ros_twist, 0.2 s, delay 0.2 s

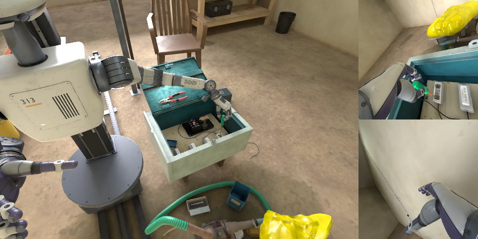R 498 53 923, 46 89 1, 80 -43 41, 96, tips 15 -12 123, 21 106 124, 4 106 125, -13 107 122, -28 104 102. L 75 750 392, 13 0 -99, -81 -58 -11, 12, tips 17 -33 124, 24 -59 125, 6 -61 126, -10 -41 63, -21 -40 57. Base. Camera 702 199 1200, -65 27 -71, 41 91 -2

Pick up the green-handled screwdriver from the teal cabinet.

right_twist: {linear: {x: 0.000, y: 0.000, z: 0.000}, angular: {x: 0.00, y: 0.00, z: 0.00}}
right_gripper: {position: 0.096}
right_thumb: {thumb_x: 0.000, thumb_y: 0.000, thumb_z: 0.000}
right_index: {index_x: 0.000, index_y: 0.000, index_z: 0.000}
right_middle: {middle_x: 0.000, middle_y: 0.000, middle_z: 0.000}
right_ring: {ring_x: 0.000, ring_y: 0.000, ring_z: 0.000}
right_little: {little_x: 0.000, little_y: 0.000, little_z: 0.000}
left_twist: {linear: {x: 0.007, y: 0.001, z: -0.004}, angular: {x: 0.01, y: 0.00, z: 1.11}}
left_gripper: {position: 0.009}
left_thumb: {thumb_x: 0.000, thumb_y: 0.000, thumb_z: 0.000}
left_index: {index_x: 0.000, index_y: 0.000, index_z: 0.000}
left_middle: {middle_x: 0.000, middle_y: 0.000, middle_z: 0.000}
left_ring: {ring_x: 0.000, ring_y: 0.000, ring_z: 0.000}
left_little: {little_x: 0.000, little_y: 0.000, little_z: 0.000}
cmd_vel: {linear: {x: 0.000, y: 0.000}, angular: {z: 0.00}}
